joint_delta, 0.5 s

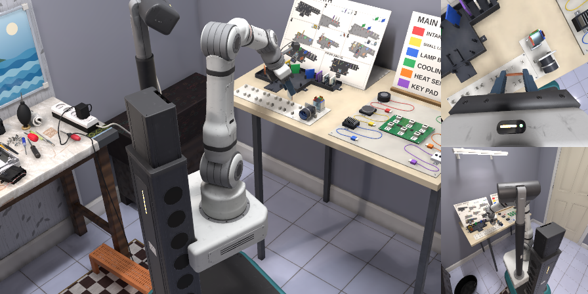R joints -33 3 118 -24 44 59, 476 188 882, 39 -8 -92, -19 -98 0, 35. Torso joints 273. Base. Camera -693 -1308 1968, 41 71 -57, 84 -54 -7

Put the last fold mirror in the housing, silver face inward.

R458629337469681866494 B500500500
